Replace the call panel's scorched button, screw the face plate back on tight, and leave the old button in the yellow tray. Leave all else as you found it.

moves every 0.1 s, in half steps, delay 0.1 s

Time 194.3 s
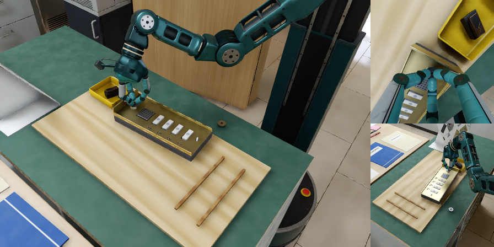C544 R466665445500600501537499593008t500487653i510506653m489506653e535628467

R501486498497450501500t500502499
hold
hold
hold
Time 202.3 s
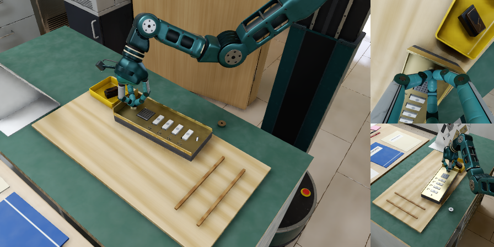C544 R466668444500600500577500563002t500491651i508505651m492505651e540634464

R501486498501446498500t500495502
R498476499500390500500t500496502i503502502m497502502
R497474501499374502500t500499500i501501500m499501500
R499498502499374502500t500502499i500500499m500500499
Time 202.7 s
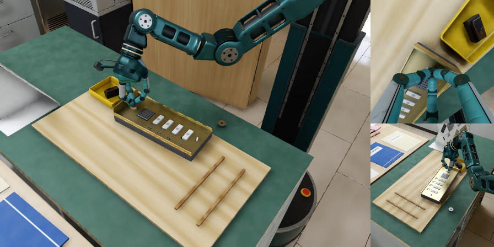C544 R466665445500600501531499595009t500486653i511506653m489506653e534627467

R500526500497384501500t500502499
R501536498498458499500
R499530497500550500500
R500526500500610500500
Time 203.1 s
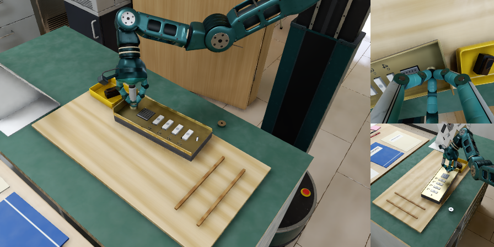C544 R466668444499600500500500600006t500490652i509505652m490506652e531623467

R501526498500628500500
R500526500501632498500
R500524500501624498500t500498502i501500502m500500502
R500506500500550500500
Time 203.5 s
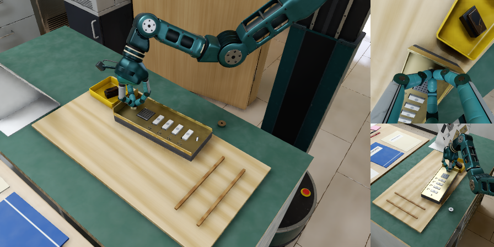C544 R466668444500600500576500564004t500490651i509505651m491505651e540634464

R500486500500454500500
R497476501501394498500t500497502
R497474501500376500500t500499500
R500498500497374501500t500500499i500500499m500500499
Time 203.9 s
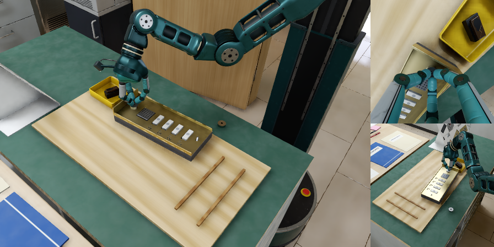C544 R466665445500600502533498594007t500488654i510506653m490506653e534628467

R500524500497380501500t500501499
R498536499497448501500
R498532499500542500500
R502526501501608498500
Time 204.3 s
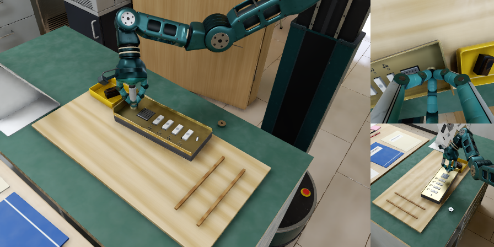C544 R466668444499600500498500600003t500490651i509505652m491505652e530622467

R503524499501628498500
R502524501501630498500m498501501
R500524500501626498500t500497502i502501502m497501502
R500508500500560500500
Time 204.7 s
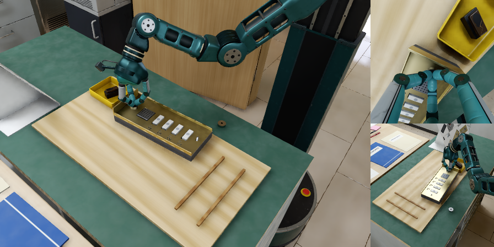C544 R466668444500600500575500566002t500491651i509505651m492505651e540633465

R500488500500464500500m497502502
R500478500500398500500t500496502m497502502
R497474501500376500500t500499500m499501500
R500494500500374500500t500501500i500500499m501500500
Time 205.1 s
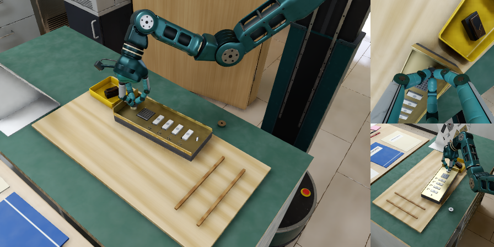C544 R466665445500600501535499594008t500487653i510506653m489506653e535628467

R500520500497378501500t500501499m501499499
R501536498497440501500
R498532499500534500500
R500526500500602500500
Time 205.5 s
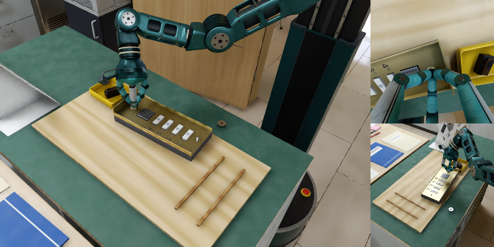C544 R466668444499600500497499600004t500490651i509505652m491505651e530622467

R502524501500626500500
R502524501499630497500t500498502m499501502
R500524500499628497500i501501502m498501502
R500510500500568500500
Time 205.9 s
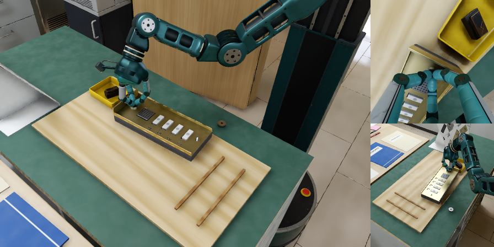C544 R466668444500600500574500567003t500491651i509505651m492505651e540634465

R500490500503472499500t500497502m497502502
R498478499501402498500t500497502i502501502
R496472499500376500500i501501501
R499492502499374502500t500500499i500500499m501500500
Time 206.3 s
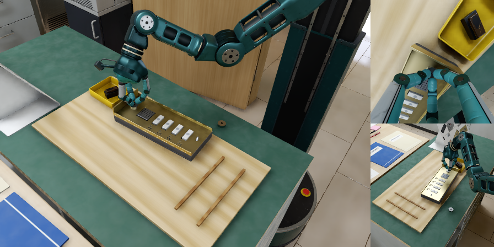C544 R466665445500600501537499593008t500487654i510506653m489506653e535628467

R500520500497376501500t500501499
R501536498497432501500
R499532497498526499500
R500526500500598500500m499500500
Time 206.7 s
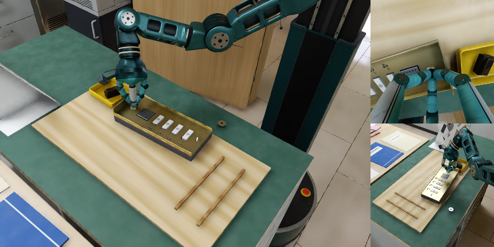C544 R466668444499600500494500600004t500490652i509505652m491505652e530622467

R503526499501624498500
R501526498501630498500m498501501
R500524500501630498500i501500501
R500512500500578500500t500498502m497502502
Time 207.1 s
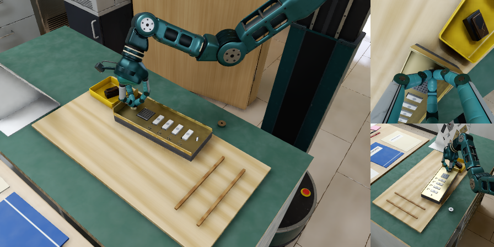C544 R466668444500600500573500568003t500491651i509505651m492505651e540633465

R502492501500482500500t500497502i501501502
R500478500501408498500
R497470501500378500500
R500474500499400502500m501500500
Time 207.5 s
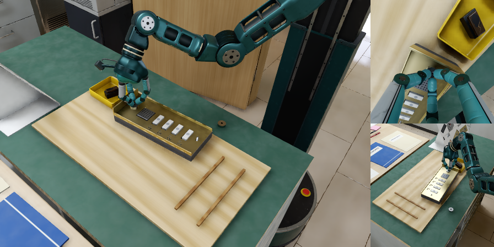C544 R466665444500600501539499592008t500488653i510506653m489506653e535629466

R501484498497446501500t500501499i499500499
Rm501499499
hold
hold
